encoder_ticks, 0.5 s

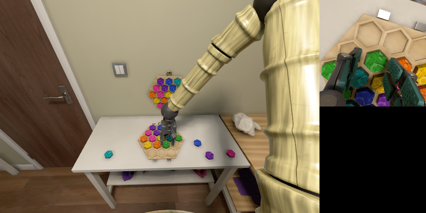R joints 140 17 18 127 -58 -29 70, 582 -171 62, 0 1 -100, 21 98 1, 51. Torso joints 597. Base. Head -13 36. Camera 135 -20 660, 79 -18 -59, -22 -97 0
3639,2245,2247,3489,1387,1723,2839,51,597,0,0,2048,1900,2461

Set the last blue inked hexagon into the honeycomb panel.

3693,2353,2145,3510,1347,1699,2767,57,597,0,0,2048,1900,2461
